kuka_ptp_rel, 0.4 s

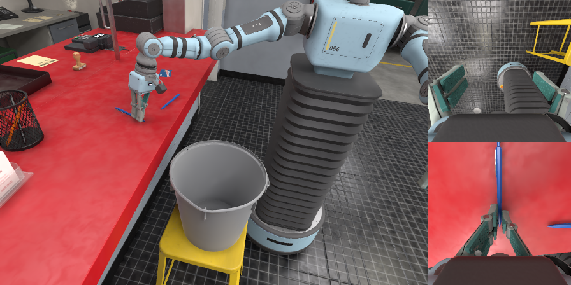R joints 57 52 33 -156 87 -112, 406 -654 950, 14 -18 -97, -92 34 -20, 7. L joints 68 0 46 0 -114 0, 551 213 993, 0 0 -100, 0 -100 0, 120. Torso joints 365. Camera 1061 -282 1403, -78 -13 -61, -22 97 7

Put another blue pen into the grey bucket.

R: PTP_REL {A1 1.13, A2 1.60, A3 7.29, A4 0.11, A5 7.91, A6 1.42}
R: GRIP(0.0)
L: PTP_REL {A1 -0.65, A2 0.23, A3 1.60, A4 0.21, A5 -0.84, A6 -0.15}
